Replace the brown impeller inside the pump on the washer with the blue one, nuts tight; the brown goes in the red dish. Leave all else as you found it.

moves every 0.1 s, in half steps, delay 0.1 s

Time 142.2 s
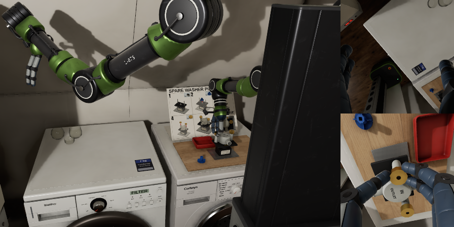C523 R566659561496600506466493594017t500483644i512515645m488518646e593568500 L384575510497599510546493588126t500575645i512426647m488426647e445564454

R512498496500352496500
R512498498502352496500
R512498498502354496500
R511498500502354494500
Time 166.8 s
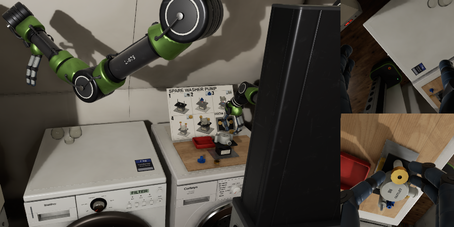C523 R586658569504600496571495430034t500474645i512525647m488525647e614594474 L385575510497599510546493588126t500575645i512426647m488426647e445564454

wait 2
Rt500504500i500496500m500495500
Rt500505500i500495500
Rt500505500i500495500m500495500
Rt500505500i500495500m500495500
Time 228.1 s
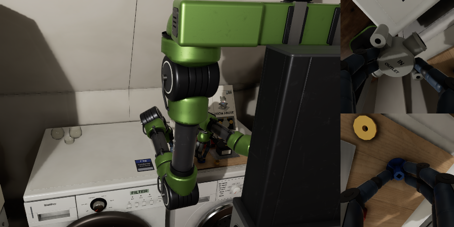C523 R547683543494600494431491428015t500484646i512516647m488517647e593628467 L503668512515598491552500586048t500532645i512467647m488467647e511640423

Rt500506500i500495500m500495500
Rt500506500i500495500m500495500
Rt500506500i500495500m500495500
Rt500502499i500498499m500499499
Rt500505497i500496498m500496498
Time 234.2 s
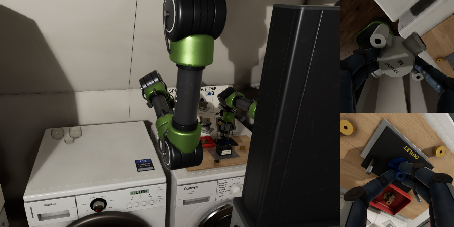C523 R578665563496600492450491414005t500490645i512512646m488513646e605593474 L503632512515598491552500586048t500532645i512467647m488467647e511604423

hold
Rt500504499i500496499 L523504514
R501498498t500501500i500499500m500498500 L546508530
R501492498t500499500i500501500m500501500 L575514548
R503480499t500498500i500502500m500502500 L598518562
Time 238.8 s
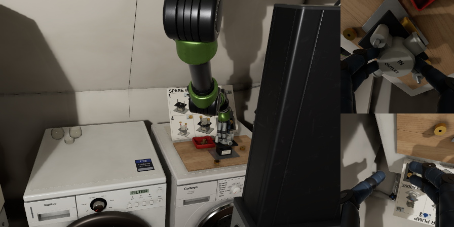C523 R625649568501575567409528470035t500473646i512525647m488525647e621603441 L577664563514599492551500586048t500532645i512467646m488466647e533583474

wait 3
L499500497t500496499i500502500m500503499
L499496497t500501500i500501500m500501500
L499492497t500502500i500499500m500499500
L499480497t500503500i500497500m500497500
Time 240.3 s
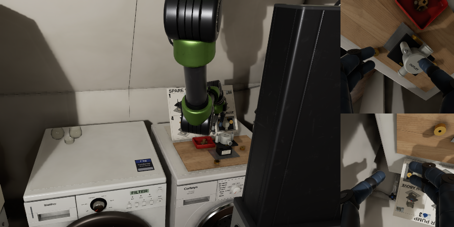C523 R624649568500576565409527468035t500473646i512525647m488525647e621603441 L558649556499599510567493574067t500543646i512459646m488458647e523596453

R461526512455446494500 L362490446545538527500
R448548516439426490500 L362492447546538525500
R438572520431416483500 L362492447547538522500
R435592521432414476500 L360494447548540520500
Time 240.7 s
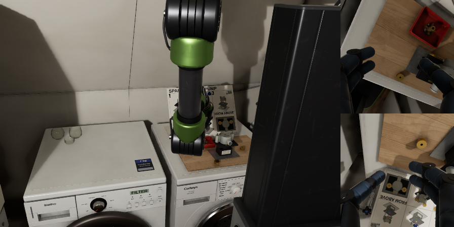C523 R617657570486591538427516433035t500473646i512525647m488525647e620602451 L536648548491593536582487555067t500543646i512459646m488458647e515603433

R439604518440418473500 L362494447550538516500
R444604516448426470500 L367494450549536513500
R455588510461440473500 L388494456542530509500
R467566506472456478500 L414494467534524507500
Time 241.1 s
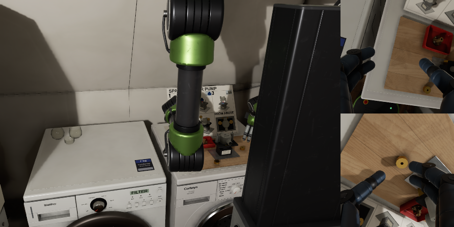C523 R608673573492600503463500407035t500473646i512525647m488525647e617595472 L515647541495580559593482533067t500543645i512459646m488458647e513604416

R480540501484474487500 L446494478522514505500
hold
hold
hold
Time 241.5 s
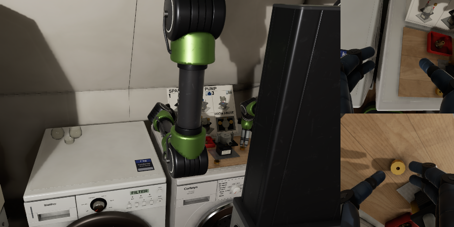C523 R606679573498600495473495404035t500473646i512525647m488525647e615591478 L508646539497574567595481526067t500543646i512459646m488458647e514604413

hold
hold
R499514497
R497528497
R497538497
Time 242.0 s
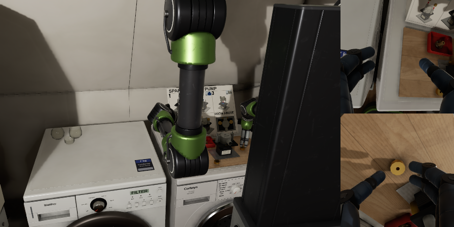C523 R605680573498600495473495404035t500473646i512525647m488525647e615591479 L508646539497574567595481526067t500543646i512459646m488458647e514604413

R499536497
R500526496
hold
hold
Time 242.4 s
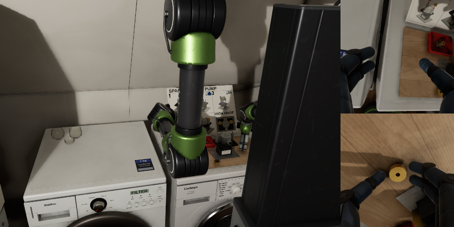C523 R605685573498600495473495404035t500473646i512525647m488525647e614589482 L508646539497574567595481526067t500543646i512459646m488458647e514604413

hold
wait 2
R501500498t500500499
Rt500505500i500496500m500496500
Rt500505500i500495500m500495500
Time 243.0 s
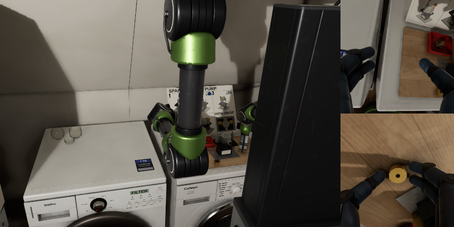C523 R605686573498600495473495404035t500473645i512525647m488525647e614589482 L508646539497574567595481526067t500543645i512459646m488458647e514604413

Rt500505500i500495500m500495500
Rt500505500i500495500m500495500
Rt500503500i500498500m500498500
Rt500504499i500497499m500497499
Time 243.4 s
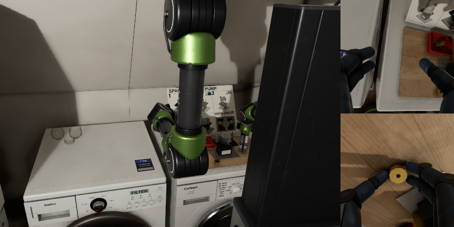C523 R605686573498600495473495404023t500479646i512519647m488519647e614589482 L508646539497574567595481526067t500543646i512459646m488458647e514604413

Rt500509497i500494498m500494498
Rt500513495i500490497m500490497
R501494498
R501474498i500490497
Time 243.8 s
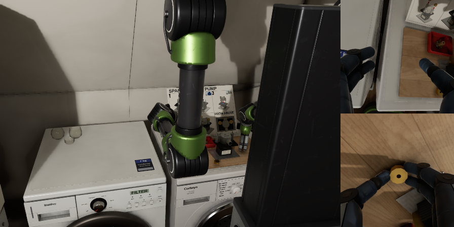C523 R605686573498600495473495404018t500483644i512517646m488517646e614589482 L508646539497574567595481526067t500543645i512459646m488458647e514604413

R501448498m500491497
R501416498
R499390497i500491497
R499374497
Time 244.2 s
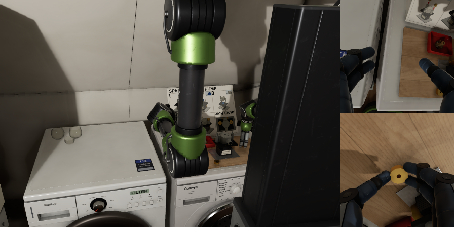C523 R605677573498600495473495404017t500483644i512517646m488517646e615592477 L508646539497574567595481526067t500543646i512459646m488458647e514604413

R497370497
R484372491498496499500
R466382488498494499500
R437410480498490499500
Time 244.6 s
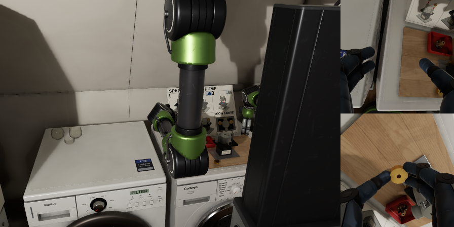C523 R604657572498600495474495404017t500483644i512517646m488517646e615595473 L508646539497574567595481526067t500543645i512459646m488458647e514604413

R414442473500488500500
R410470472500486500500
R423486477500488500500
R450494484
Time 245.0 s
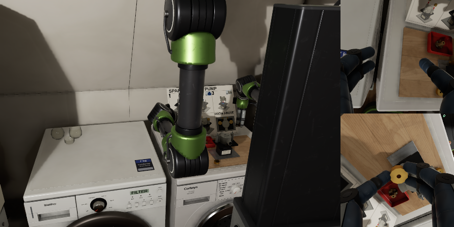C523 R592648569499600495480495402017t500483644i512517646m488517646e611595471 L508646539497574567595481526067t500543645i512459646m488458647e514604413

R473496491
hold
hold
hold
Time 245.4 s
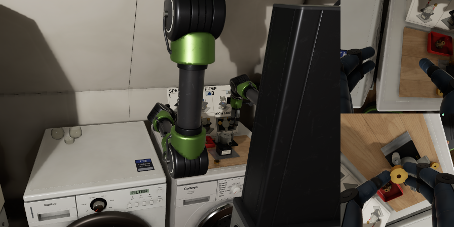C523 R587648568499600495482495402017t500483644i512517646m488517646e610595470 L508646539497574567595481526067t500543645i512459646m488458647e514604413

hold
R503518499497502503500
R504538500494502504500
R504548500
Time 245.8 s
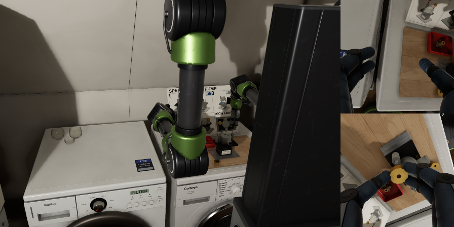C523 R587650568498600494482493402017t500483644i512517646m488517646e610595471 L508646539497574567595481526067t500543645i512459646m488458647e514604413

R504546500497502503500
R503538497
R502530496500504500500
R502518496500524500500
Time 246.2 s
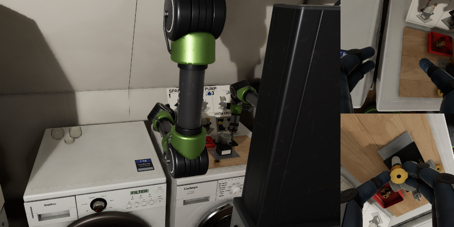C523 R587657568497600492481491402017t500483644i512517646m488517646e610594472 L508646539497574567595481526067t500543645i512459646m488458647e514604413

R501508498500550500500
R502502496500586500500
R504502495500616500500t500509497m500490497
R504502495500636500500
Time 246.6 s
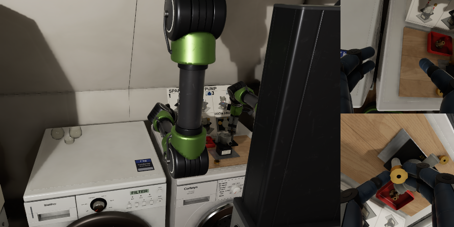C523 R588658568493600493446491416017t500482644i512517646m488517646e608593475 L508646539497574567595481526067t500543646i512459646m488458647e514604413

R504502495500646500500
R502502494499650497500
R503502493499652497500
R503502493499652497500
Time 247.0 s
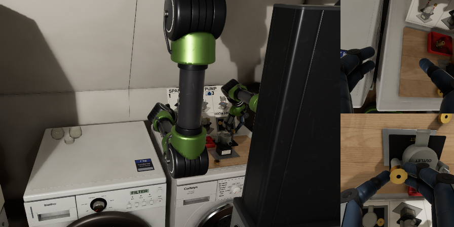C523 R588658567490599500402490481017t500482644i512517646m488517646e604587483 L508646539497574567595481526067t500543646i512459646m488458647e514604413

R503502493498652499500
R503502493496652498500
R501502492496652498500
R501502492496652500500
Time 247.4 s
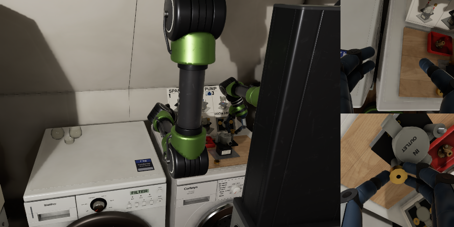C523 R587658567493599507420490559017t500482644i512517646m488516646e603579493 L508646539497574567595481526067t500543645i512459646m488458647e514604413

R501502492497652501500
R500502494497654501500
R499502493497654501500
R499500493497654503500
